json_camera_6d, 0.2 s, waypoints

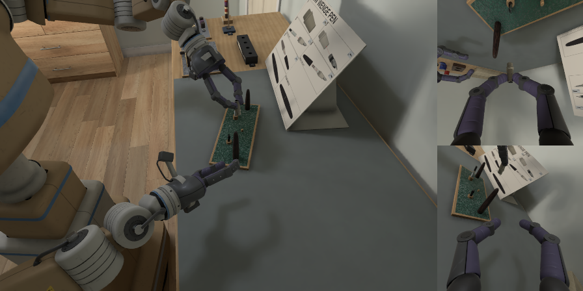R 18 43 576, 71 -37 60, 59 -14 -79, 33, tips 0 -25 146, 0 24 146. L 42 -108 644, 59 80 9, 64 -53 55, 5, tips 0 11 146, 0 -11 146. Base. Camera 560, -5 -69 -72
{"right": {"position": [0.018, 0.043, 0.576], "rotation": [-0.378, -0.917, -0.124, 0.592, -0.137, -0.794], "gripper": 0.033, "thumb": [0.000, -0.025, 0.146], "index": [0.000, 0.024, 0.146]}, "left": {"position": [0.042, -0.108, 0.644], "rotation": [-0.492, 0.270, 0.827, 0.642, -0.530, 0.555], "gripper": 0.005, "thumb": [0.000, 0.011, 0.146], "index": [0.000, -0.011, 0.146]}, "base": [0.000, 0.000, 0.000]}

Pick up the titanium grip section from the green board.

{"right": {"position": [0.018, 0.043, 0.576], "rotation": [-0.378, -0.918, -0.124, 0.592, -0.137, -0.794], "gripper": 0.033, "thumb": [0.000, -0.025, 0.146], "index": [0.000, 0.025, 0.146]}, "left": {"position": [0.026, -0.072, 0.620], "rotation": [-0.399, 0.420, 0.815, 0.667, -0.478, 0.572], "gripper": 0.000, "thumb": [0.000, -0.003, 0.139], "index": [0.000, 0.011, 0.135]}, "base": [0.000, 0.000, 0.000]}
